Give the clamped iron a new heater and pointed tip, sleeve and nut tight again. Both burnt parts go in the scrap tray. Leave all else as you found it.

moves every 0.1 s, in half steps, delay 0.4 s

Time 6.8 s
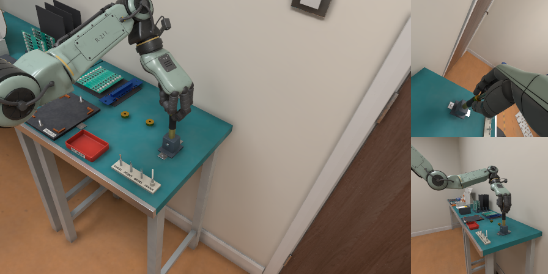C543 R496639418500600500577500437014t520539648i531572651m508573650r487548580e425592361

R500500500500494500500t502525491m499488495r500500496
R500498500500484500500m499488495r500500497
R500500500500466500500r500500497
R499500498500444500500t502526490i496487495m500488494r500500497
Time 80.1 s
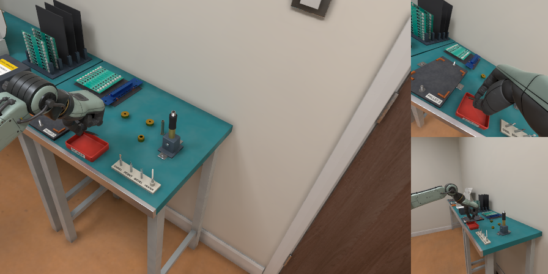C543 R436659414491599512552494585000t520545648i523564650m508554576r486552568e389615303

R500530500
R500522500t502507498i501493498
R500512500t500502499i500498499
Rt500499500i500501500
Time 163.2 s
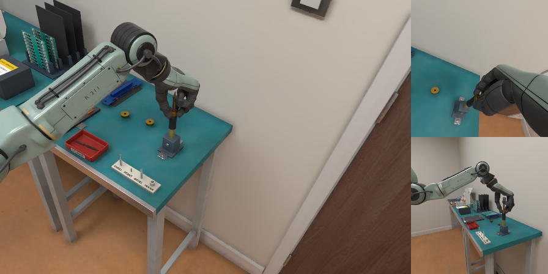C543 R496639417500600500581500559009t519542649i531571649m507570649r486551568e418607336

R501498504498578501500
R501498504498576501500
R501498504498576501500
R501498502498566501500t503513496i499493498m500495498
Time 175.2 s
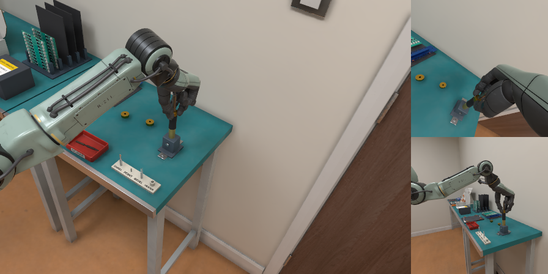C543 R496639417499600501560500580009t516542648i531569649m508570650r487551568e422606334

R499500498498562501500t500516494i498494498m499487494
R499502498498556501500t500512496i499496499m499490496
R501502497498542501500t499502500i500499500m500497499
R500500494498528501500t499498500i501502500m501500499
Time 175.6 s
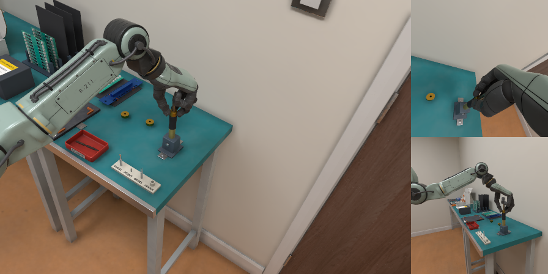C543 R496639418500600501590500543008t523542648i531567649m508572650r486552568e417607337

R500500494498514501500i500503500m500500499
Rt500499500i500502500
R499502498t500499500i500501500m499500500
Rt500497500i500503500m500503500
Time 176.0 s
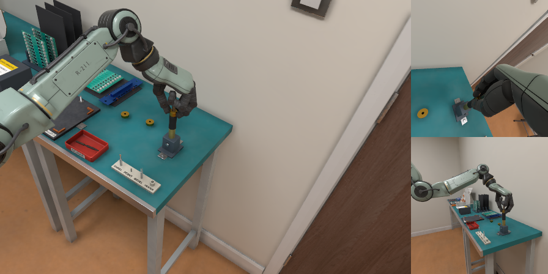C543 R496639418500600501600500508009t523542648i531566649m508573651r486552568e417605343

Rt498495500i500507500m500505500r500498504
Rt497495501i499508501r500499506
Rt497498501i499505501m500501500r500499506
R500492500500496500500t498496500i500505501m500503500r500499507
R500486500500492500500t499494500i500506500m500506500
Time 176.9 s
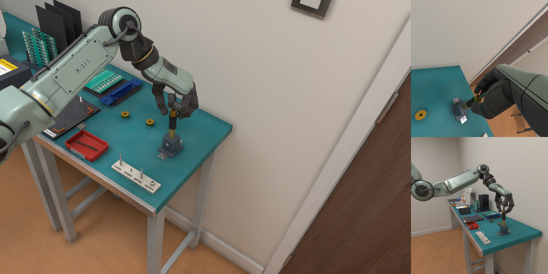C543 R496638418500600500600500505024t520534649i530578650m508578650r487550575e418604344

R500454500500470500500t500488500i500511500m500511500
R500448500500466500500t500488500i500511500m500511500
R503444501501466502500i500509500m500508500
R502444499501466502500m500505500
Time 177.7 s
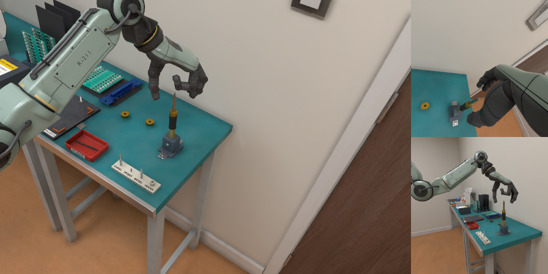C543 R496622418500600500592500538076t519508649i531604650m508604650r487549580e421604343

R470470449501468502500
R458484428501470502500
R448492418501472502500
R450494422499474503500
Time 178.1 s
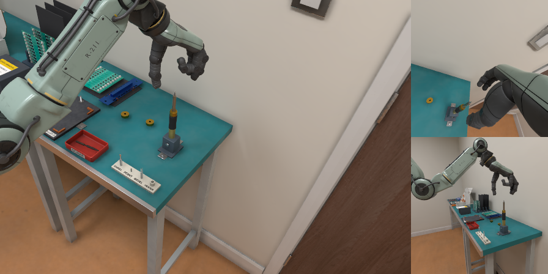C543 R495611416501600500579500561080t519507649i531606650m508606650r487549580e425602343

R462498439498480501500
R475500458499486503500
R486500479
R495500493
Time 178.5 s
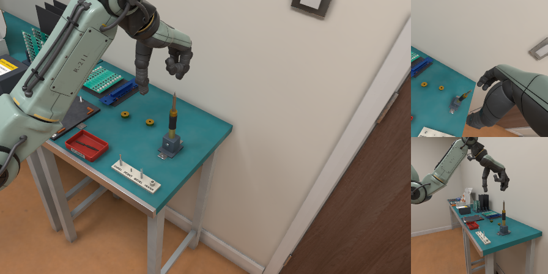C543 R487606402501600501562499578080t519507649i531606650m508606650r487549580e423606334

hold
hold
hold
hold
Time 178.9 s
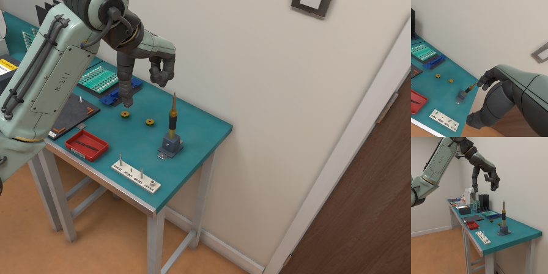C543 R480605392500600501553499585080t519507649i531606650m508606650r487549580e420609328

hold
hold
hold
hold
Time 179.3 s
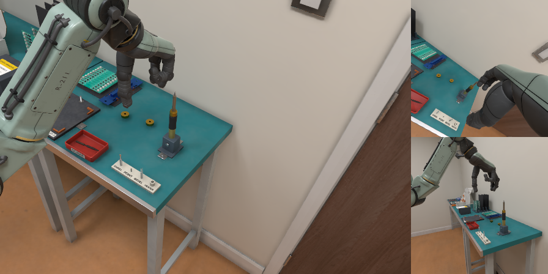C543 R480605392500600500553500585080t519507649i531606650m508606650r487549580e420609328

hold
hold
hold
hold
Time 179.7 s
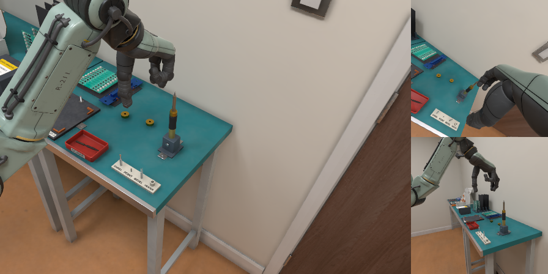C543 R480605392500600500553500585080t519507649i531606650m508606650r487549580e420609328

done
